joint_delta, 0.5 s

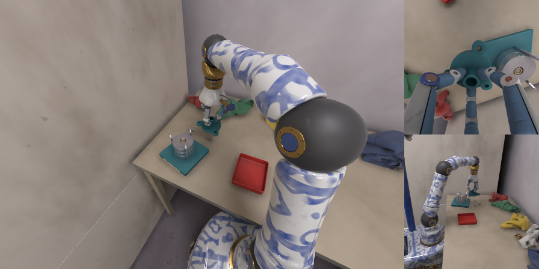R joints -10 15 20 81 -5 85 -74, 462 193 164, 1 0 -100, -24 97 0, 21, tips 0 -19 146, 15 10 146, -16 9 146. Torso joints 349. Base. Camera 19 163 553, 67 10 -73, 15 -99 0

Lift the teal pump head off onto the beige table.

R572534466574495390404485t500521489i472484480m526486482
